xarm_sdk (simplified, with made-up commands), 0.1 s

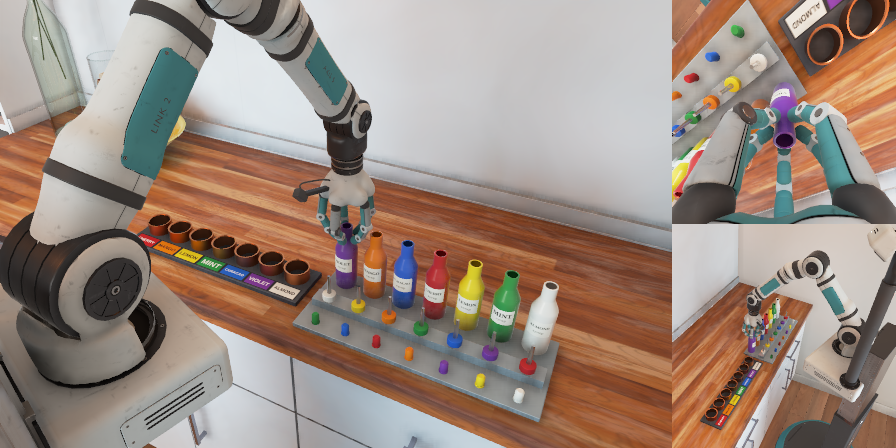R 581 121 143, 0 0 -100, 94 33 0, 26, tips 0 -21 147, 20 -7 147, 12 17 147, -12 17 147, -20 -6 147. Base. Camera -40 -514 774, 56 60 -57, 73 -69 -1
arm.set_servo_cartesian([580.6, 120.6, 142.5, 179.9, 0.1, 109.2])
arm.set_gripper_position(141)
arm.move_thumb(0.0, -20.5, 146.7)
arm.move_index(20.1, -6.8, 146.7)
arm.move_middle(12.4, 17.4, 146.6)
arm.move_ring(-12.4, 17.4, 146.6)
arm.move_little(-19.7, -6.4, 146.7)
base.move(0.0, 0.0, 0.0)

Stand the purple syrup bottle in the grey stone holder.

arm.set_servo_cartesian([581.3, 120.7, 143.0, 179.8, 0.1, 109.2])
arm.set_gripper_position(44)
arm.move_thumb(0.0, -16.5, 146.7)
arm.move_index(16.1, -4.8, 146.7)
arm.move_middle(9.4, 13.4, 146.6)
arm.move_ring(-9.4, 13.4, 146.6)
arm.move_little(-15.7, -5.4, 146.7)
base.move(0.0, -0.1, 0.0)
